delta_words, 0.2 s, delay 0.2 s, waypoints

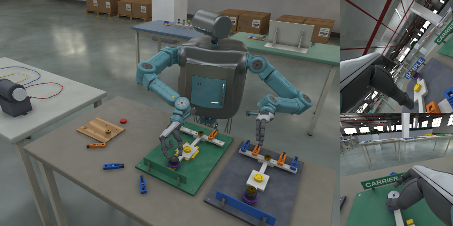R 30 673 805, 27 71 -65, -92 -1 -39, 24, tips 15 20 124, 15 74 125, 6 44 65. L 383 617 832, -13 71 -69, 39 68 62, 96, tips 15 12 123, 21 -106 124, 4 -106 125. Base. Camera 748, 1 51 86, 100 -2 0

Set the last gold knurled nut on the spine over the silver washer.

R left 20 up 22 away 10 tipaway 3 ccw 4 tipleft 1 open 4t500497500i500502500m500500506 L right 0i500500500m500500500 B500500500
